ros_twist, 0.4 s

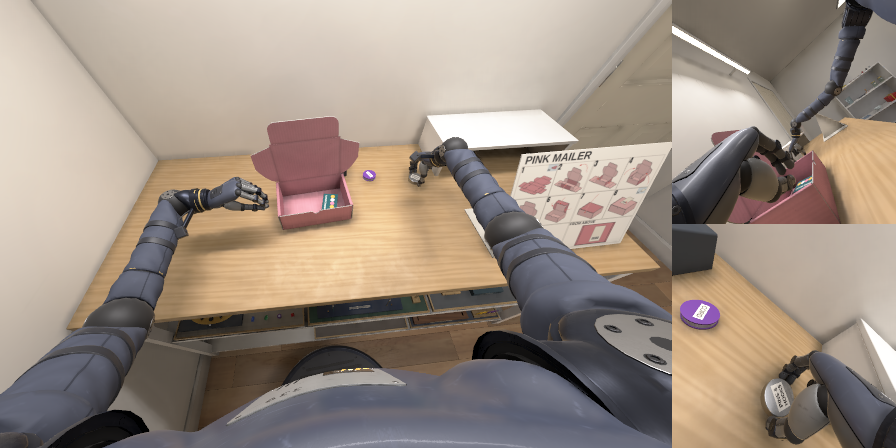R 705 -431 815, 0 0 -100, 100 -5 0, 54, tips 15 13 124, 23 82 125, 7 81 125, -10 40 66, -22 39 60. L 570 122 920, 1 -79 -62, -1 62 -79, 5, tips 15 -36 125, 23 -57 125, 6 -57 126, -10 -40 66, -21 -39 60. Base. Head -10 55. Camera 122 -13 1412, 57 -10 -81, -18 -98 0

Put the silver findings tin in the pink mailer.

right_twist: {linear: {x: 0.000, y: 0.000, z: 0.000}, angular: {x: 0.00, y: 0.00, z: 0.00}}
right_gripper: {position: 0.034}
right_thumb: {thumb_x: 0.000, thumb_y: 0.008, thumb_z: 0.000}
right_index: {index_x: 0.000, index_y: -0.005, index_z: 0.000}
right_middle: {middle_x: 0.000, middle_y: -0.014, middle_z: 0.000}
right_ring: {ring_x: 0.000, ring_y: 0.000, ring_z: 0.000}
right_little: {little_x: 0.000, little_y: 0.000, little_z: 0.000}
left_twist: {linear: {x: 0.000, y: 0.000, z: 0.000}, angular: {x: 0.00, y: 0.00, z: 0.00}}
left_gripper: {position: 0.005}
left_thumb: {thumb_x: 0.000, thumb_y: 0.000, thumb_z: 0.000}
left_index: {index_x: 0.000, index_y: 0.000, index_z: 0.000}
left_middle: {middle_x: 0.000, middle_y: 0.000, middle_z: 0.000}
left_ring: {ring_x: 0.000, ring_y: 0.000, ring_z: 0.000}
left_little: {little_x: 0.000, little_y: 0.000, little_z: 0.000}
cmd_vel: {linear: {x: 0.000, y: 0.000}, angular: {z: 0.000}}
head: {pan: 0.00, tilt: 0.00}
